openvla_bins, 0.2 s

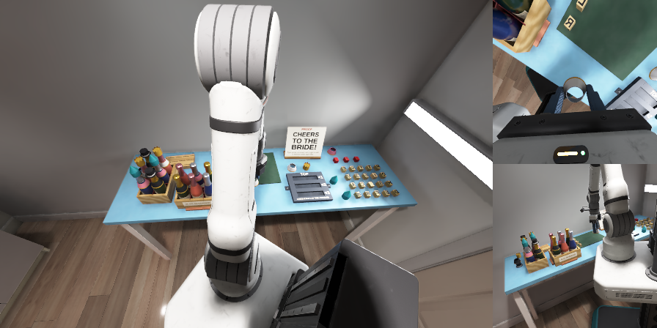R 28 67 763, 1 66 75, 69 -55 47, 44. Base. Head -57 49. Camera 765, 0 -66 -75

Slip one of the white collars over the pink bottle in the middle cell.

95 114 109 128 128 128 100 128 128 128 128 128
